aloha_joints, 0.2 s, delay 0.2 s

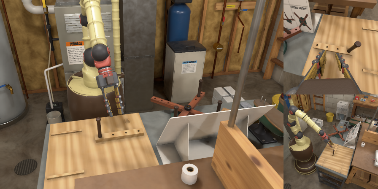R joints 15 -15 32 114 21 18 -30, 553 -101 112, 53 -2 -85, -5 -100 -1, 36. Torso joints 42. Base. Camera 1447 -495 793, -73 44 -52, 51 86 1
[0.253, -0.263, 0.566, 1.989, 0.374, 0.321, -0.521, 0.27, 0.042, 0.000, 0.000, 0.000]

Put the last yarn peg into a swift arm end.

[0.406, -0.239, 0.610, 1.971, 0.408, 0.278, -0.568, 0.27, 0.042, 0.000, 0.000, 0.000]
